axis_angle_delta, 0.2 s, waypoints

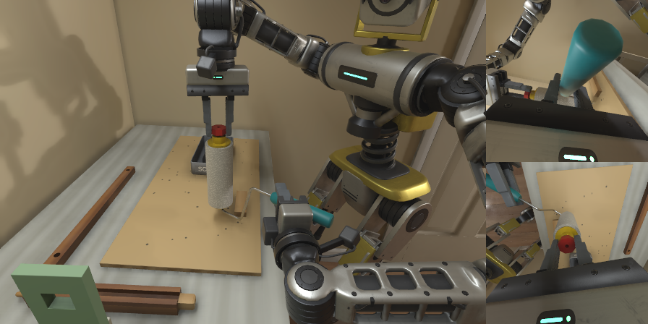R 460 12 245, -1 1 -100, 96 -28 -1, 29. L 376 134 141, -34 -94 1, -1 -1 -100, 25. Base. Camera 622 490 448, -37 -80 -48, -92 40 4

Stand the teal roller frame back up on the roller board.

right position: 0.0 0.0 0.0; rotation: -0.02 0.01 -1.00 27.0; gripper: 0.0
left position: 0.0 0.0 0.1; rotation: -0.35 -0.93 -0.10 0.5; gripper: 0.0
base: 0.0 0.0 0.0
